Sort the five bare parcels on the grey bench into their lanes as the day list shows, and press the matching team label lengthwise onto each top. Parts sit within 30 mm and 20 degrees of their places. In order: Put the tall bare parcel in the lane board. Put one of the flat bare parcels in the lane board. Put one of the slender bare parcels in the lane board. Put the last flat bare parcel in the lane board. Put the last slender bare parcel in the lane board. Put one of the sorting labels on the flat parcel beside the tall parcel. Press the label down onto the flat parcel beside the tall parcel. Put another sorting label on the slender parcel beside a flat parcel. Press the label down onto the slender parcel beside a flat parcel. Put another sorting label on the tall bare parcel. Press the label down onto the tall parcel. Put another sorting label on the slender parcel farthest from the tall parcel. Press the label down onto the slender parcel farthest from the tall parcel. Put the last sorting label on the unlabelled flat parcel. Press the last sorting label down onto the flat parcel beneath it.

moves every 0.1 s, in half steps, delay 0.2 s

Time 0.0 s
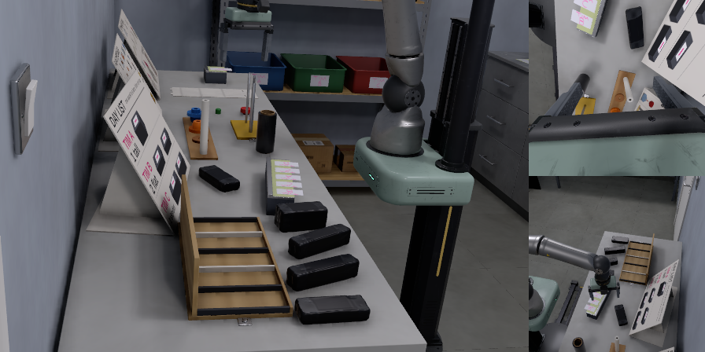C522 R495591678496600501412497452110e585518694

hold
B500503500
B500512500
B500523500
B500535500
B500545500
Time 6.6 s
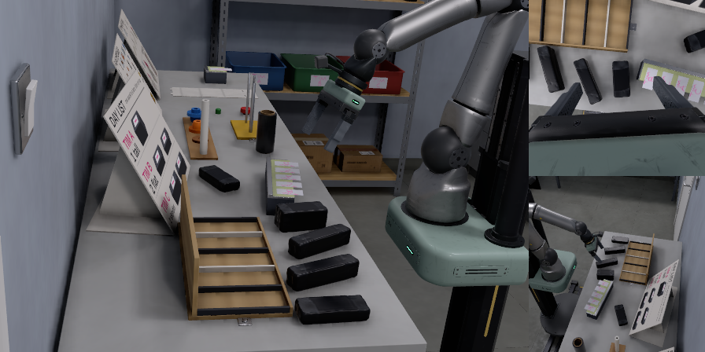C522 R539616597457589485466500594110e645533632

R503500492500498500500 B500500494
R504502491500496500500 B500500493
R503502490 B500500492
R503500485500496500500 B500500491
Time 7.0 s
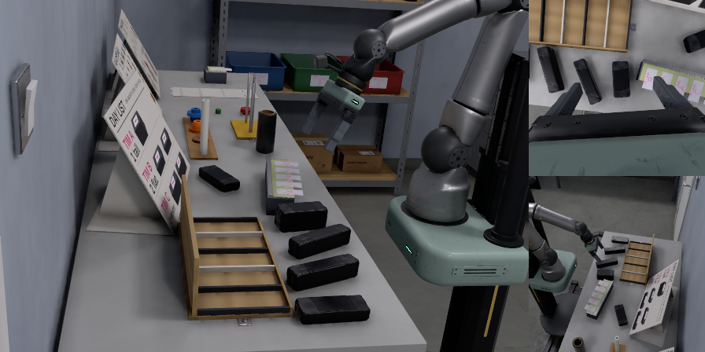C522 R539616597457589485466500594110e645533632

R505500486500496500500 B500500489
R505500486499496502500 B500500488
R506500482500494500500 B500500487
R507500480500494500500 B500500486
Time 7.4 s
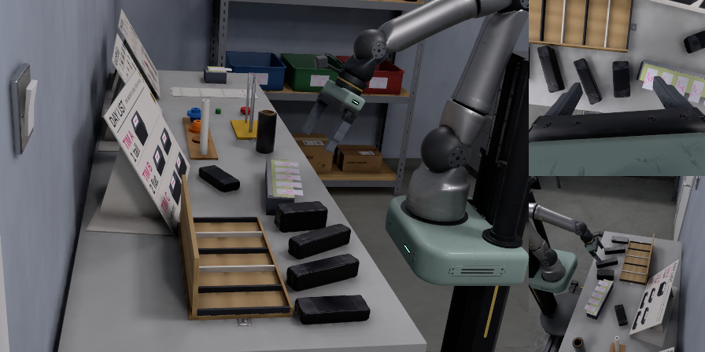C522 R539616597457589485466500594110e645533632

R507500480498494499500 B500500484
R507500480500492500500 B500500483
R505500479500492500500 B500500483
R508500476500492500500 B500500482
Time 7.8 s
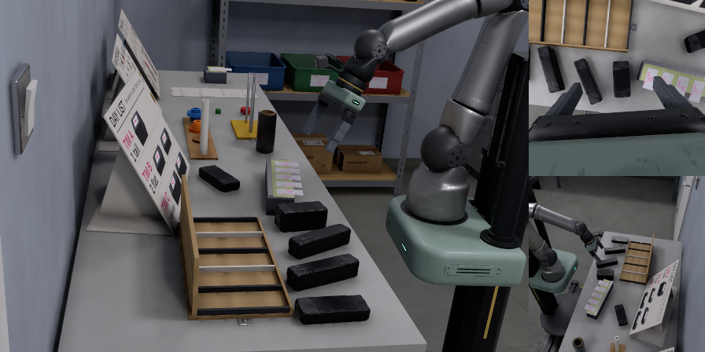C522 R539616597457589484466500594110e645533632

R509500474500492500500 B500500481
R509500474500492500500 B500500480
R509500474500492500500 B500500480
R510500473500492500500 B500500479
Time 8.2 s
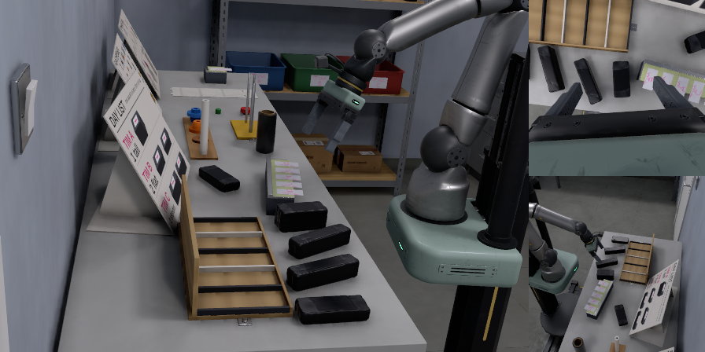C522 R539616596457589484465500594110e645533632

R509500472500492500500 B500500478
R509500472500492500500 B500500477
R510500470498490499500 B500500477
R511500471498490499500 B500500477
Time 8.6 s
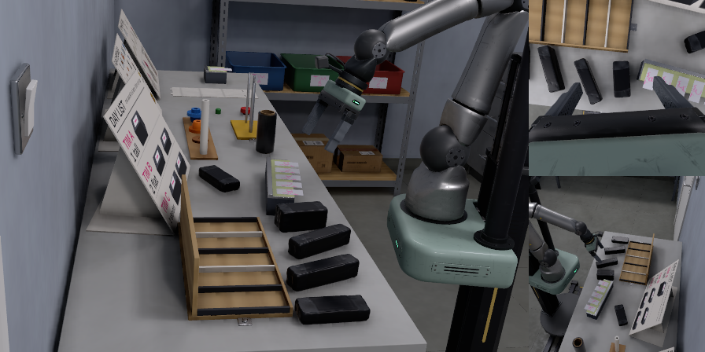C522 R539616596457589485465500594110e645533631

R510500470500490500500 B500500476
R511500468500490500500 B500500476
R510500470500490500500 B500500476
R510500470500490500500 B500500476
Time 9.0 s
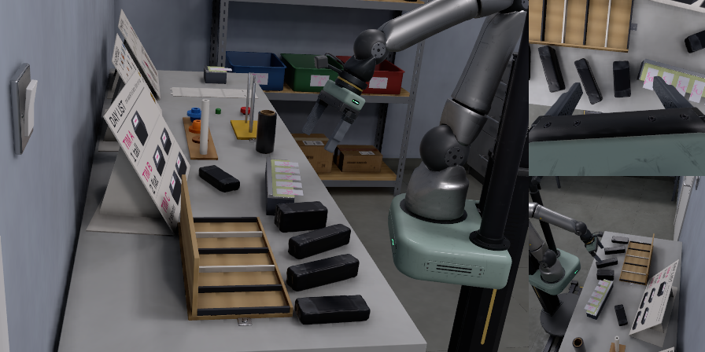C522 R539616596457589484465500594110e645533631

R511500468500490500500 B500500476
R511500468500490500500 B500500476
R510500470500490500500 B500500476
R510500470500490500500 B500500476
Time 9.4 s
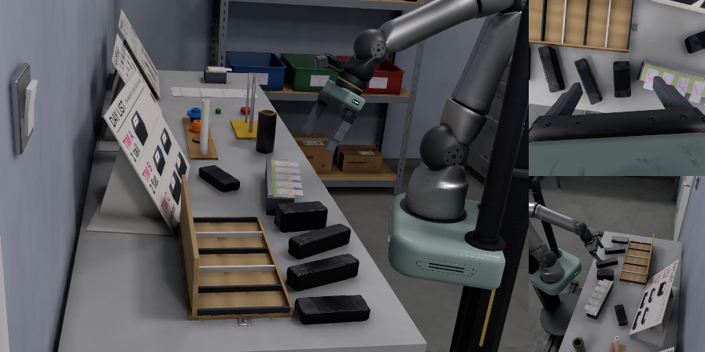C522 R539616596457589484465500594110e645533631

R511500471500490500500 B500500476
R511500471500490500500 B500500476
R510500470500492500500 B500500477
R510500470500492500500 B500500477
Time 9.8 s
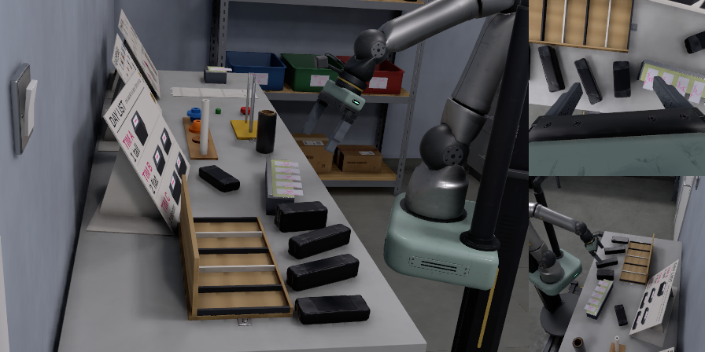C522 R539616596457589484465500594110e646533630

R510500473500490500500 B500500478
R510500473500490500500 B500500478
R509500472500492500500 B500500479
R509500474498492499500 B500500480
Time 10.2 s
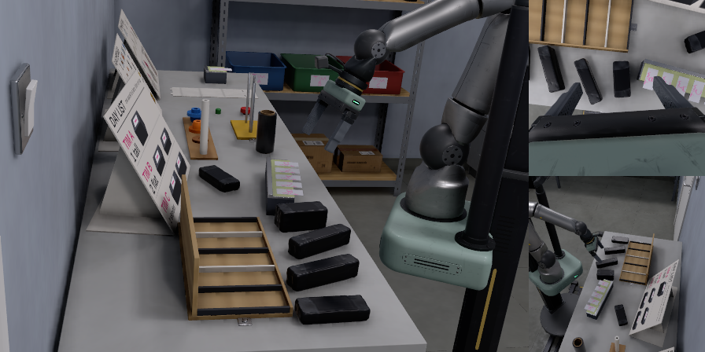C522 R539616596457589484465500594110e646533630

R508500476498492499500 B500500481
R507500478500492500500 B500500481
R507500478500494500500 B500500482
R508500479500494500500 B500500483
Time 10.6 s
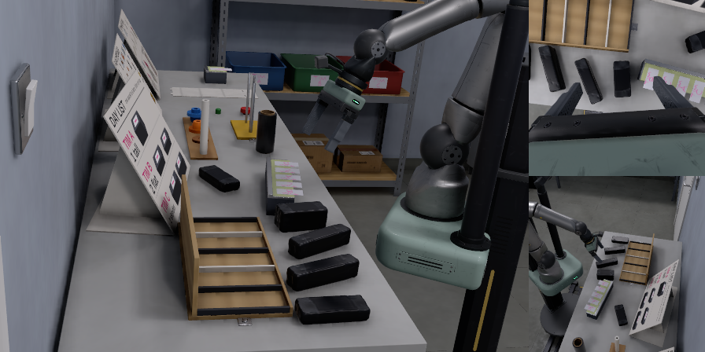C522 R539616596458589484465500594110e646533629

R507500480500494500500 B500500485
R506500482500494500500 B500500486
R506500482500494500500 B500500486
R506500485500494500500 B500500487
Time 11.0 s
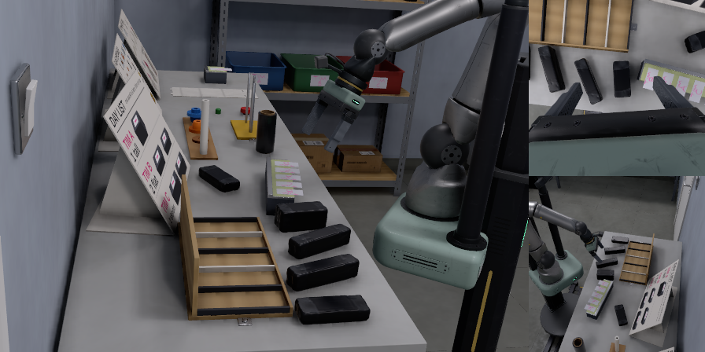C522 R539616596457589484465500594110e646533629

R505500486500496500500 B500500489
R505502486500496500500 B500500490
R504500488500496500500 B500500491
R503500490 B500500492
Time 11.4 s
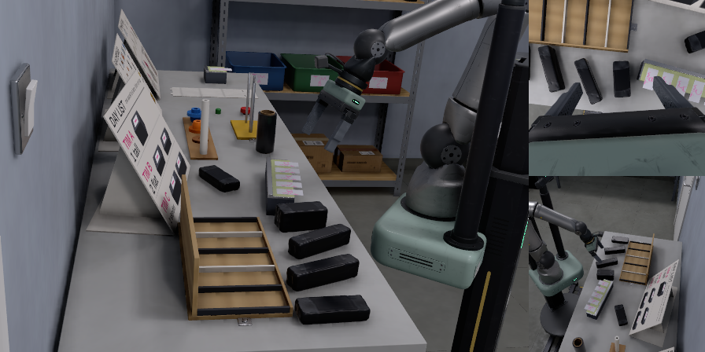C522 R539616596457589484465500594110e646533629

R502500491500498500500 B500500493
R502500494 B500500495
R502500497500498500500 B500500496
hold
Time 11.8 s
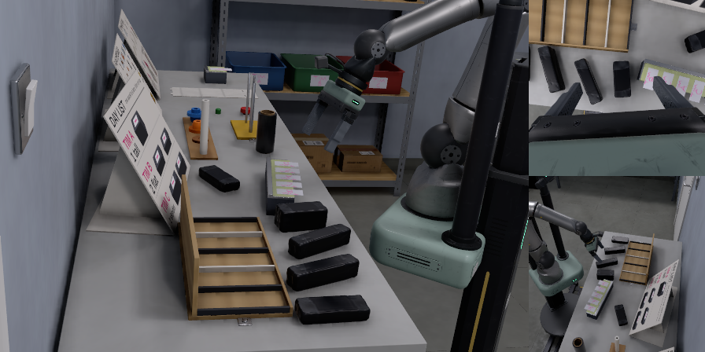C522 R539616596457589485465500594110e646533629

R501500498
hold
hold
hold
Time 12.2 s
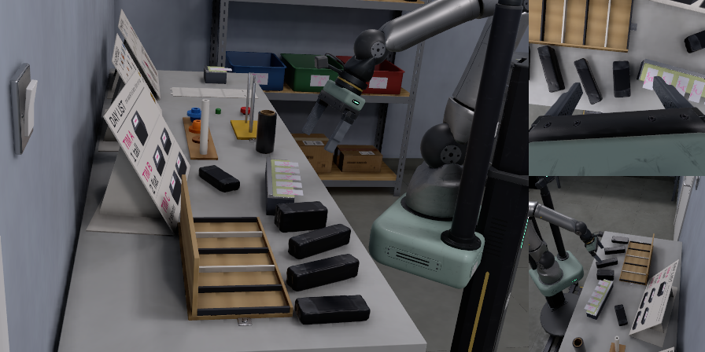C522 R539616596457589484465500594110e646533629

R500502500
R500512500e500512500
R500526500e500528500
R500540500e500538500
R500550500e496540499
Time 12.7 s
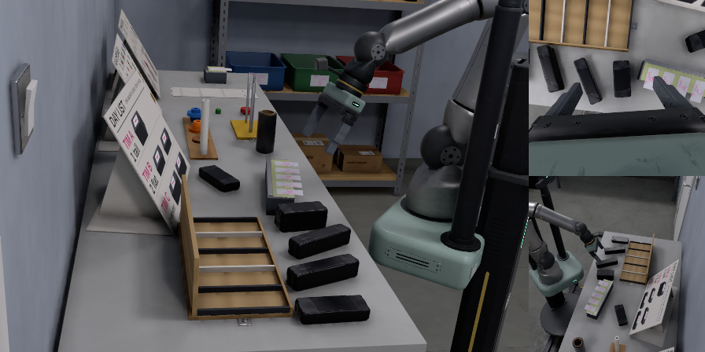C522 R539619596457589485465500594110e646536629

R500548500e497540500
R500542500e500540500
R500540500e500540500
R500538500e500540500
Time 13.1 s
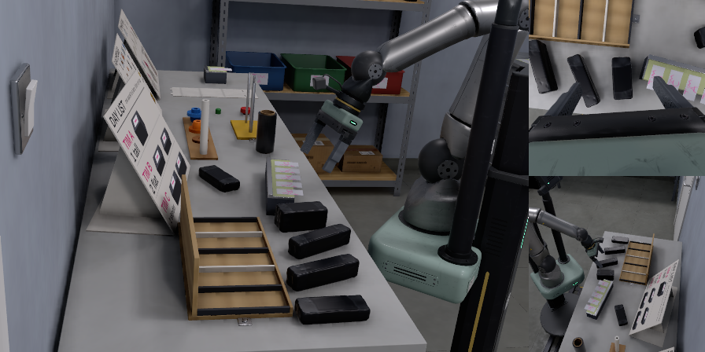C522 R539630596457589484465500594110e645544629

R500536500e500540500
R500534500e503540500
R500526500e506540499
Re504524501
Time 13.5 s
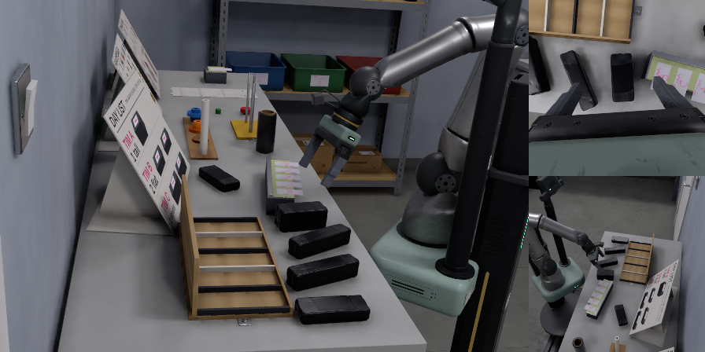C522 R539638596457589484465500594110e646553629

R500502500
hold
hold
hold
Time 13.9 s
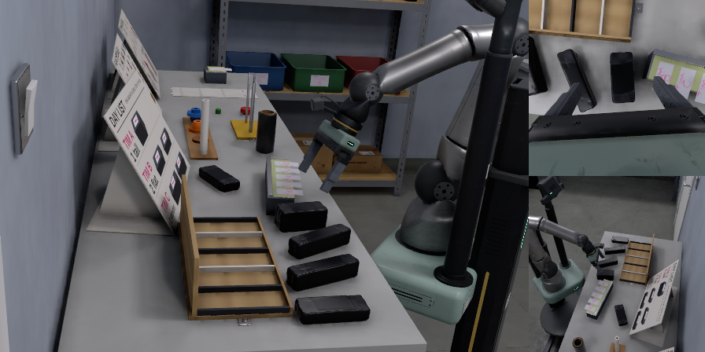C522 R539639596457589484465500594110e646556629

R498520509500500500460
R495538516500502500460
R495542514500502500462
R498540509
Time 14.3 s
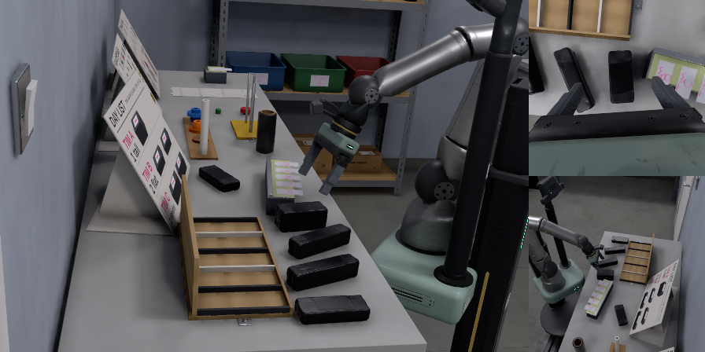C522 R539643598457589485466500594075e644556629

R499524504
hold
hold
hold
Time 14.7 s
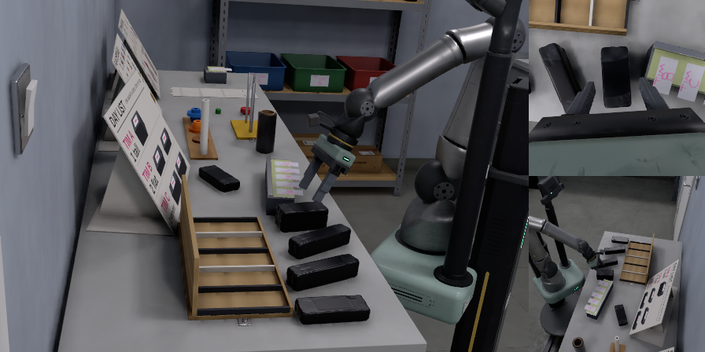C522 R538649599457589485466500594068e641555629

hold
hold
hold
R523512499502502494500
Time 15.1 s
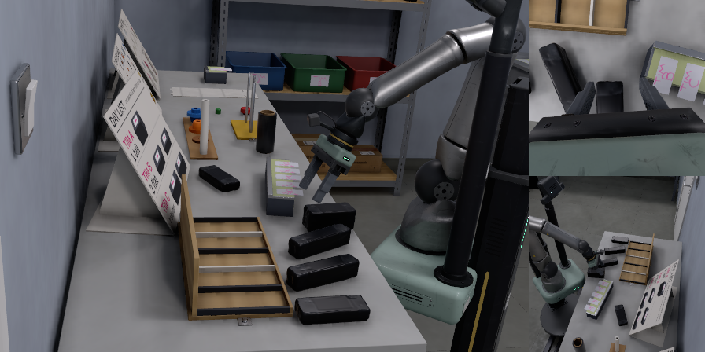C522 R538649599457589485466500594068e641555629

R544524498503504485500
R541538495505506484500
R526548495505506486500
R509544494
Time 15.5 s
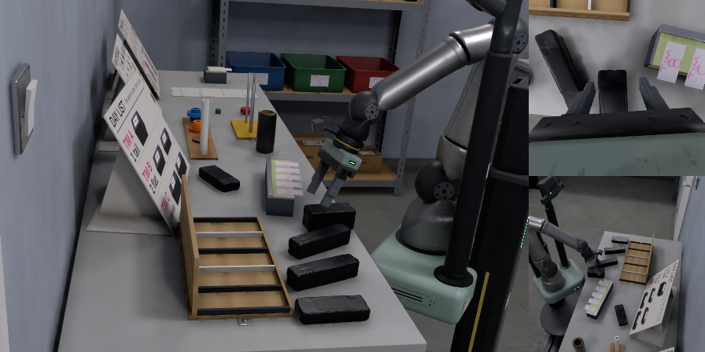C522 R545654599464593488469500595068e642555628

R496532495
R492516497
hold
hold
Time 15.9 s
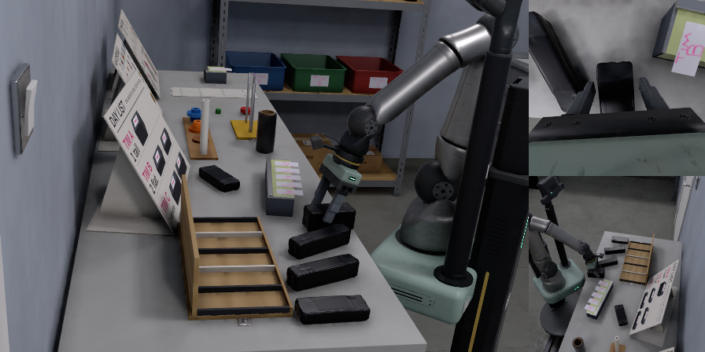C522 R546661598467594490470500595068e636554627

R500500500498500499460
R500500500500500500460
R500500500500500500460
R500500500500500500490
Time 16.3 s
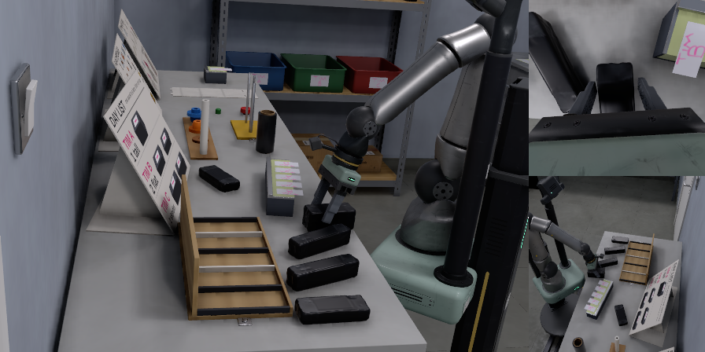C522 R546661598467594490470500595052e636554627

R500500500500500500490
R500500500500500500490
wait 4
R498478499
R496454492
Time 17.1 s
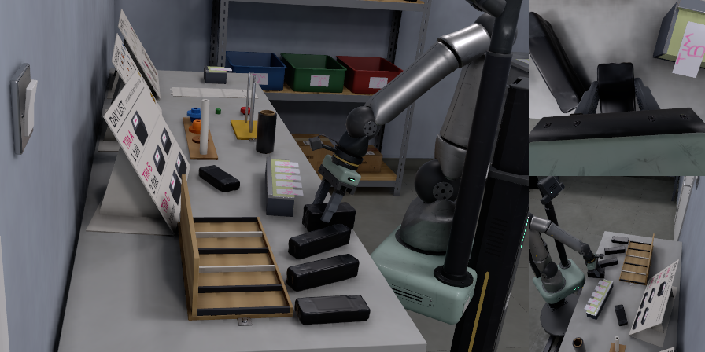C522 R546661598467594489470500595052e635554627

R484440471
R471438449
R461458431500504500500
R456482418500506500500
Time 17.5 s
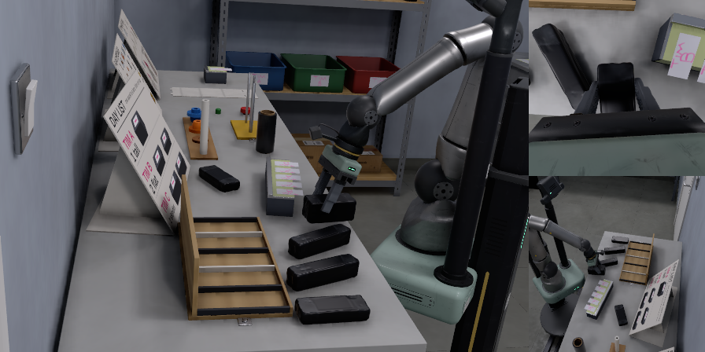C522 R543651593467594490470500595052e638555626

R451494412500506500500
R451498412
R451500412499504502500
R453500413
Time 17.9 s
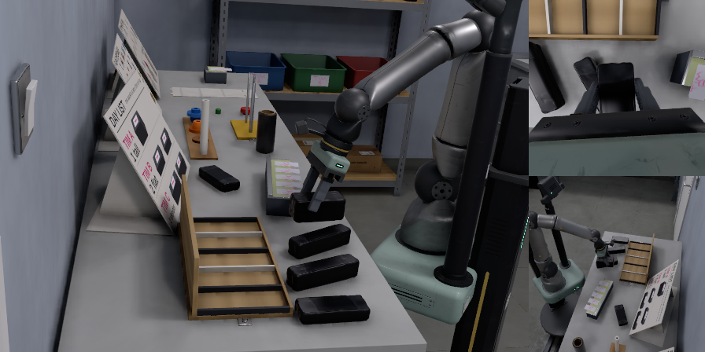C522 R533646575467594491474500597052e618553625

R454498411500504500500
R453500413500504500500
R451500412499504502500
R451500412497504500500
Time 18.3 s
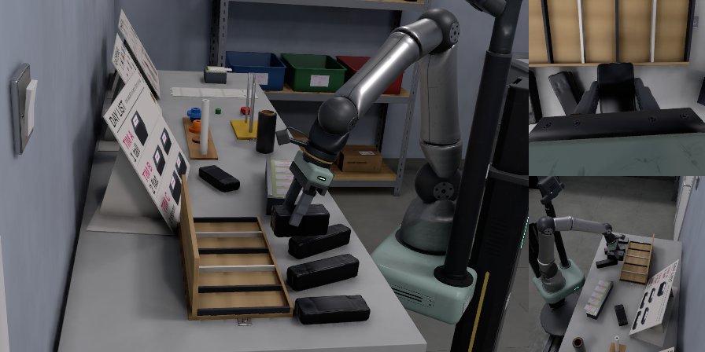C522 R523646555467594493477500597052e593558623

R453500413499506502500
R453502413500506500500
R454504411500504500500
R451508414
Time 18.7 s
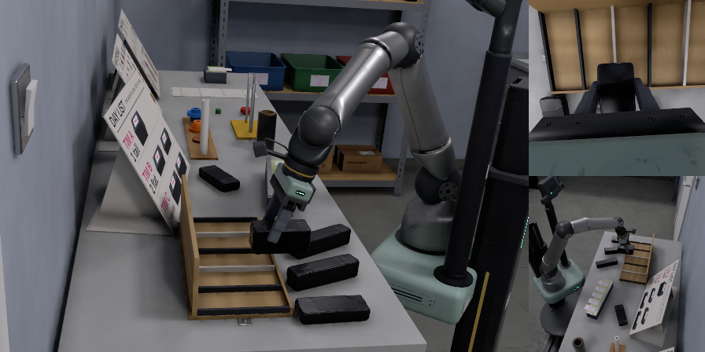C522 R512647536467594494481500598052e576567611

R453512416499502502500
R457516421
R466514438
R476510458
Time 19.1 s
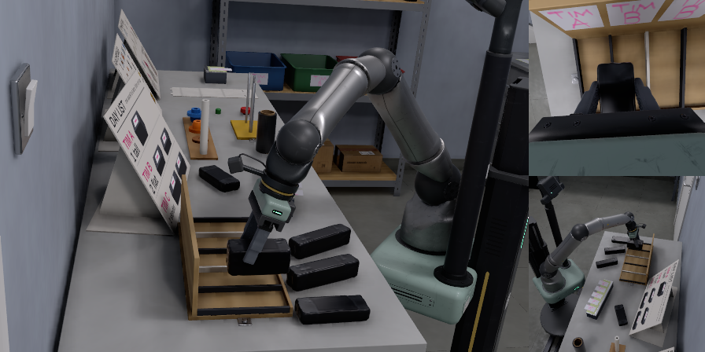C522 R501649517467594495484500599051e564581596

R488504479
hold
hold
hold
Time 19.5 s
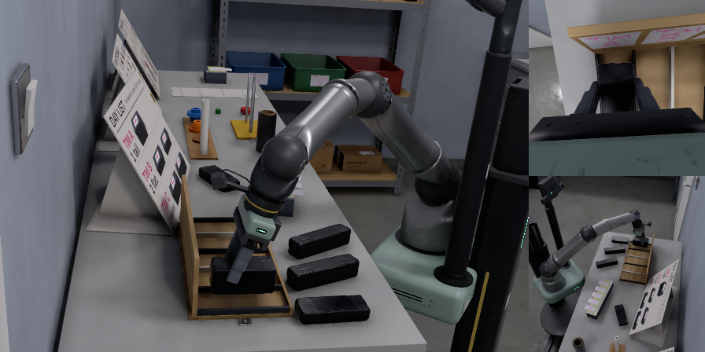C522 R497651509466594494483500599051e562586590

R502514501
R503528500
R503530500
R503522500500498500500
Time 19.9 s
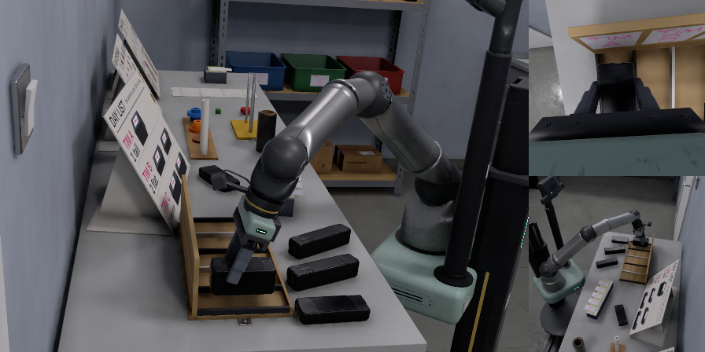C522 R497653509466594494483500599051e562586590

R500516500
R499512502500500500510
R500506500500500500507
hold
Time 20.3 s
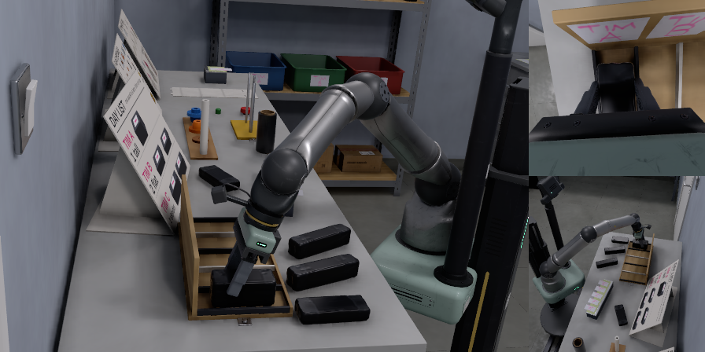C522 R497658509466594494482500598051e561587590

hold
hold
hold
R509482502
R522462504
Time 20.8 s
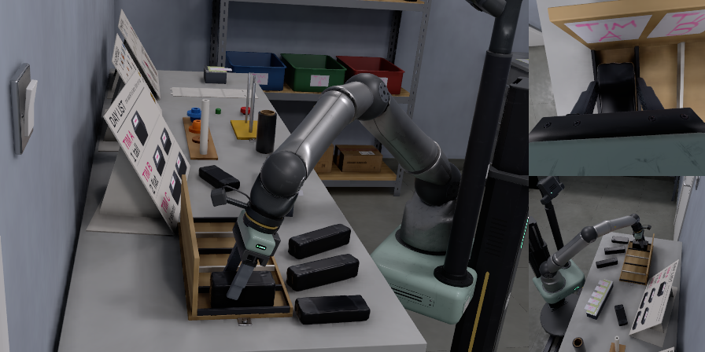C522 R498659509466594494482500598058e561587590

R545452503499500502500
R564456500499500504500
R581470498500498507500
R590488497498498509511e549456518
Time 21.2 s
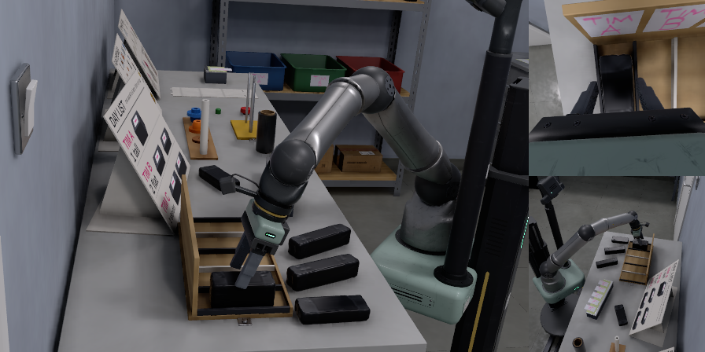C522 R505651509465594493482500598058e568579593

R591498498498498509500
R593500499498498509500
R594498497498498509500
R592500496498498509500
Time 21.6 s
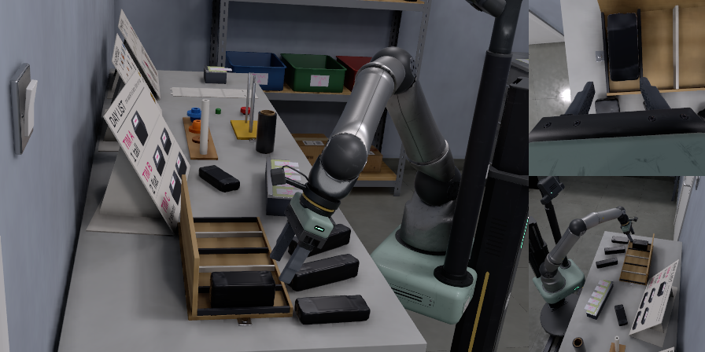C522 R524648509459591492481500598069e579570596

R585512496498498509500
R574524497500498507500
R548532498
R521534498
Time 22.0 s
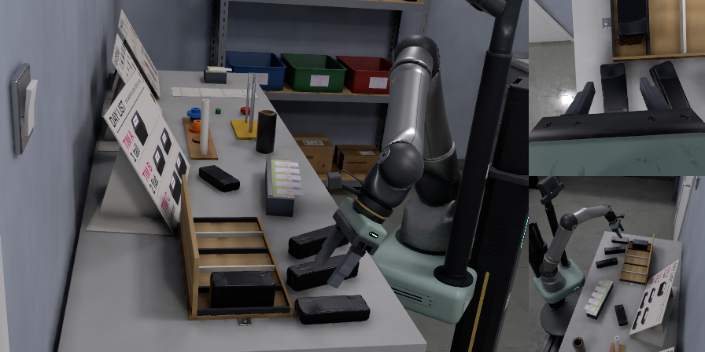C522 R544650508452587490479500598069e589565597

R504524501
hold
hold
hold
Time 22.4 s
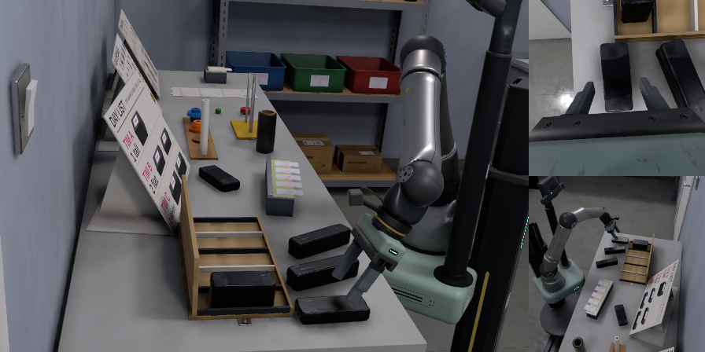C522 R549655508452587490479500598069e590566595

R492510497
R482524494
R478532493
R480534497
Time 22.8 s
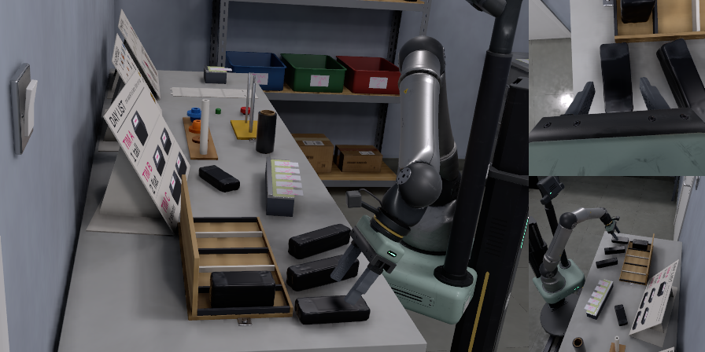C522 R547658507452587490479500598069e588567594

R484528498499500502500
R491520498
R497510498
hold
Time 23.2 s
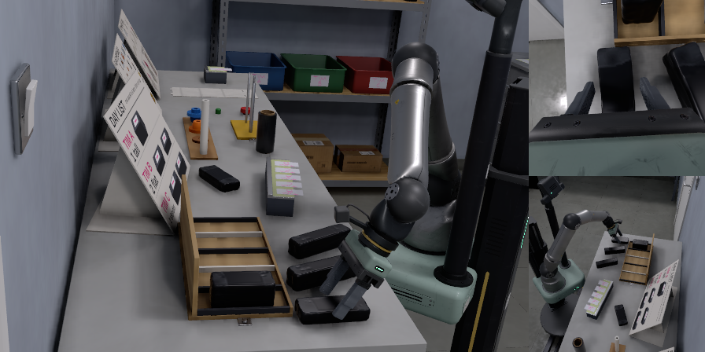C522 R543664507451587490479500598069e586569591

R500500500
R500500500500500500460
R500500500500500500460
R500500500500500500460
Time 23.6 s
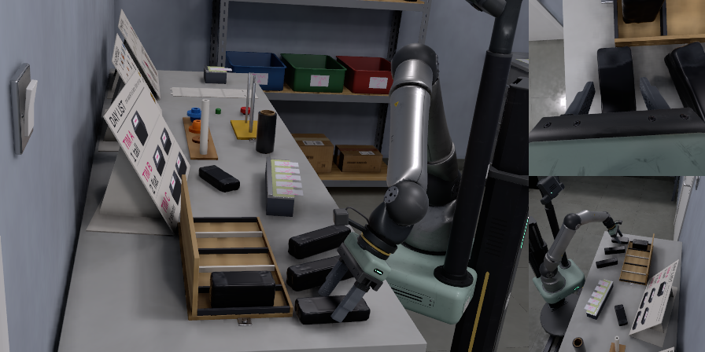C522 R543664507451587489479500598058e585570591

R500500500500500500490
R500500500500500500490
R500500500500500500490
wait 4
R500474500
R499448502
R491424506
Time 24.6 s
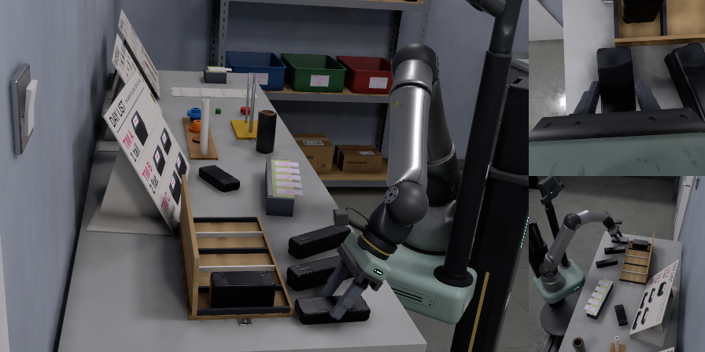C522 R543662507451587490479500598053e586569592

R476416512
R447436525500502500500
R417472538
R405492544500502500500e468504526
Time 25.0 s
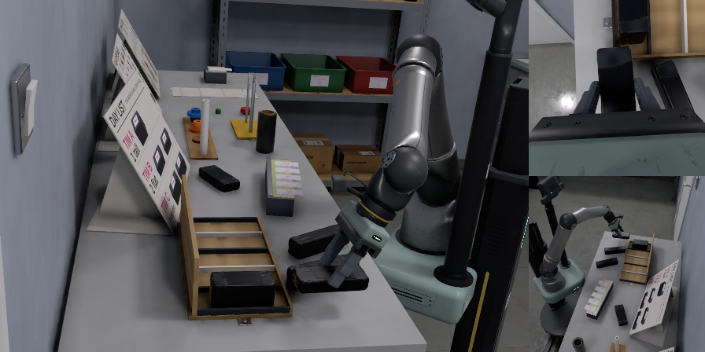C522 R537646510451587490479500598053e588565598

R404496546500504500500
R404500546
R407504546500502500500
R411516543499502502500
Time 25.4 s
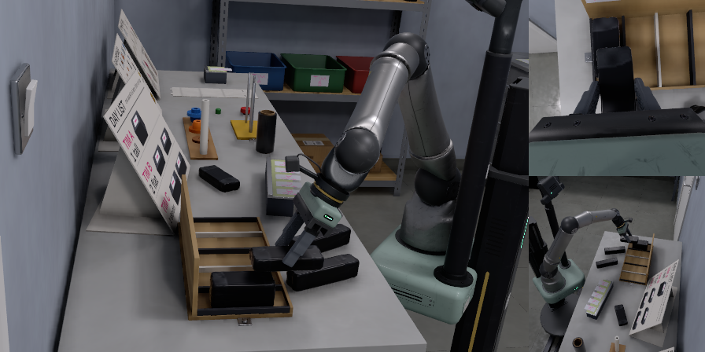C522 R516645520452587491481500598053e581567603

R420528538499502502500
R451538523500502500500
R480540510
R497526500
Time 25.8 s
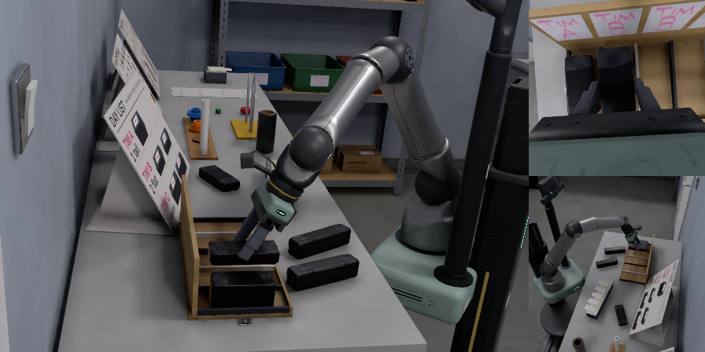C522 R499651528452587491483500599053e573570605

hold
hold
hold
R502514501
R502526501
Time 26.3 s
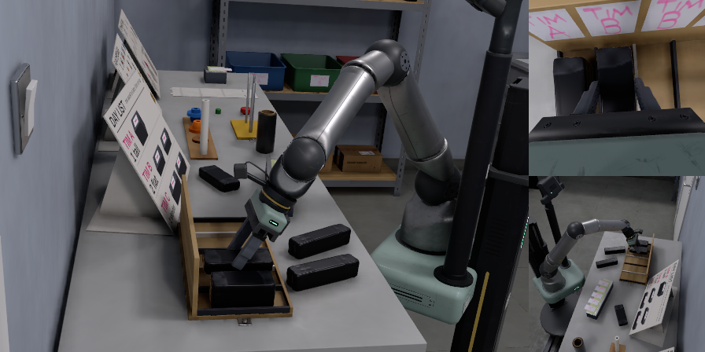C522 R499654528451587491483500599053e572571604

R500530500
R500524500
R499518502
R500512500500500500510
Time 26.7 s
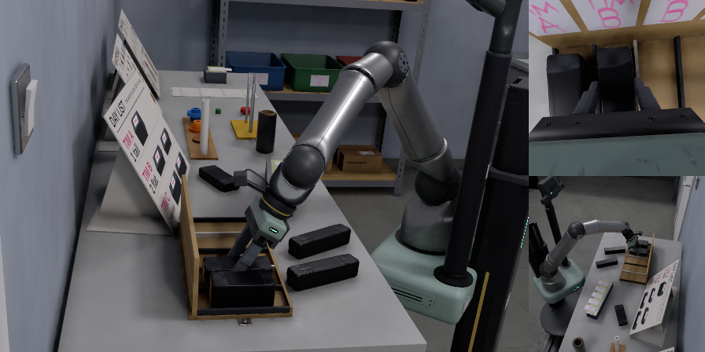C522 R499660528451587491483500599053e571572603

R500506500500500500508
hold
hold
hold
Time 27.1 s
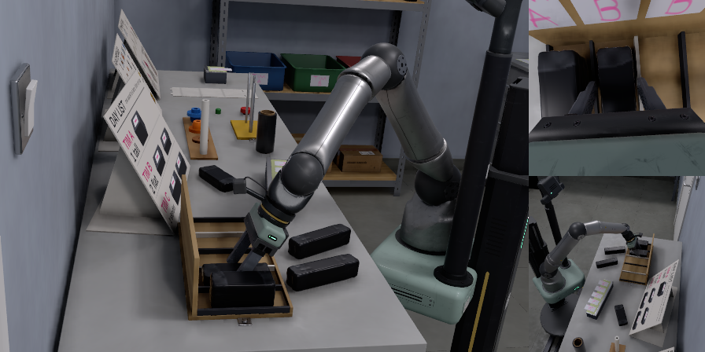C522 R499662528451587491483500599061e571573602

hold
R513480502
R531458505
R555450513500494500500
R573456519501488498494
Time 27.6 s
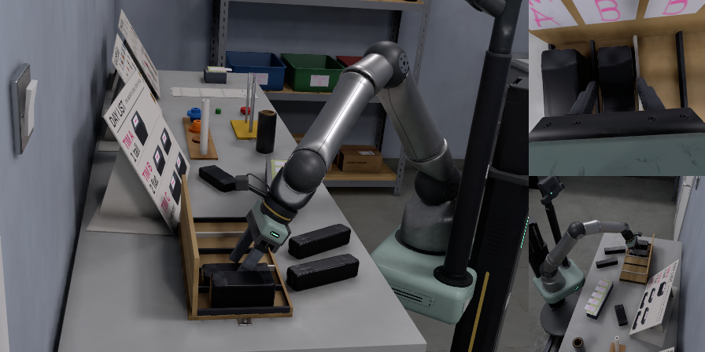C522 R502657528451587491483500599061e574570604

R588468523501480498500
R597486524501470498500
R600496526501468498500
R600500526502468497500
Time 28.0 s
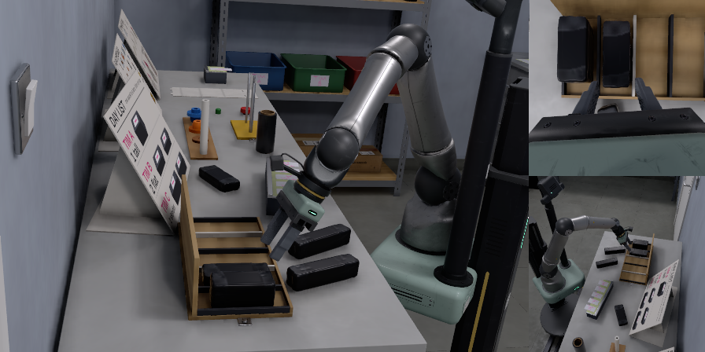C522 R521650533453587484468500595055e589560613

R597504527501474496500
R590506527500482497500
R572508521
R551508515501498498500
